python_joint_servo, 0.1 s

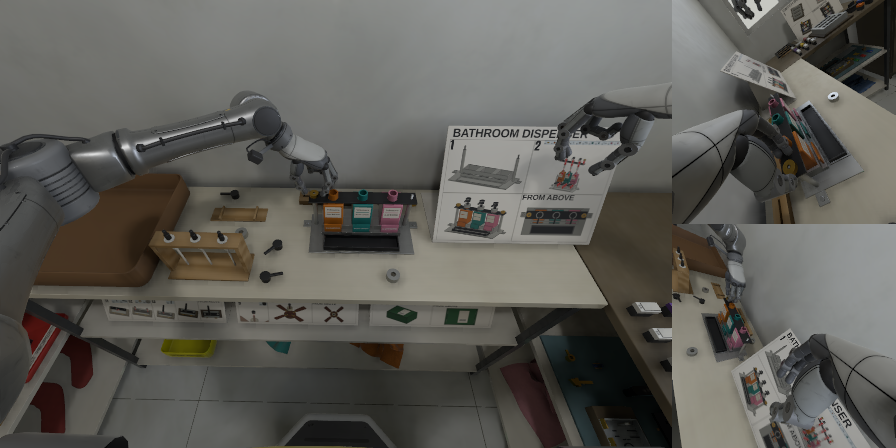R joints 100 104 -101 123 105 -42 0, 549 -415 327, 0 0 -100, 82 57 0, 36, tips 14 24 134, 26 77 136, 7 77 135, -11 43 71. L joints 65 44 -65 93 95 -56 -31, 663 68 134, 0 0 -100, -9 100 0, 32, tips 15 -29 134, 26 -74 136, 7 -80 136, -11 -45 68. Torso joints 784. Base. Head 1 51. Camera 132 0 653, 63 1 -78, 2 -100 0
right.servo_j([1.752, 1.822, -1.761, 2.148, 1.826, -0.739, -0.008])
right.gripper.move(0.036)
right.move_thumb(0.014, 0.024, 0.134)
right.move_index(0.026, 0.077, 0.136)
right.move_middle(0.007, 0.077, 0.135)
right.move_ring(-0.011, 0.043, 0.071)
left.servo_j([1.140, 0.765, -1.126, 1.618, 1.661, -0.978, -0.548])
left.gripper.move(0.032)
left.move_thumb(0.015, -0.029, 0.134)
left.move_index(0.026, -0.074, 0.136)
left.move_middle(0.007, -0.080, 0.136)
left.move_ring(-0.011, -0.045, 0.068)
torso.move(0.784)
base.move(0.000, 0.000, 0.000)
head.move(0.019, 0.885)

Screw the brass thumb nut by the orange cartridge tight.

right.servo_j([1.751, 1.818, -1.761, 2.145, 1.825, -0.738, -0.007])
right.gripper.move(0.037)
right.move_thumb(0.014, 0.025, 0.134)
right.move_middle(0.007, 0.076, 0.135)
left.servo_j([1.140, 0.763, -1.124, 1.611, 1.667, -0.981, -0.556])
left.gripper.move(0.029)
left.move_index(0.026, -0.073, 0.136)
left.move_middle(0.007, -0.075, 0.135)
left.move_ring(-0.011, -0.044, 0.070)
